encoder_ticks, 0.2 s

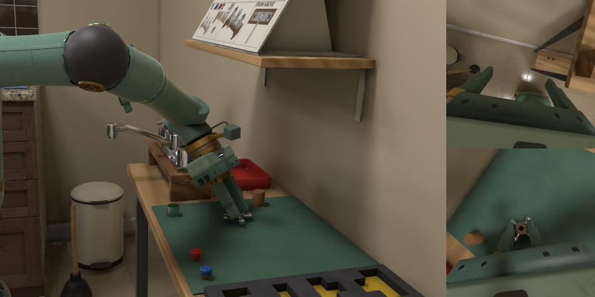R joints 115 43 -123 99 -147 87 86, 611 -328 27, 41 -40 -82, -70 -71 -1, 27. L joints 72 68 -48 129 113 -117 -87, 473 308 120, 34 0 -94, 0 -100 0, 110. Torso joints 229. Base. Camera 298 -1183 385, 30 92 -25, 95 -30 4
3359,2532,645,3178,380,3035,3030,27,2869,2825,1505,3519,3329,713,1056,110,229,0,0,2048

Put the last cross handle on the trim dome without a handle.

3360,2533,645,3178,381,3035,3029,0,2869,2825,1505,3519,3329,712,1056,110,229,0,0,2048
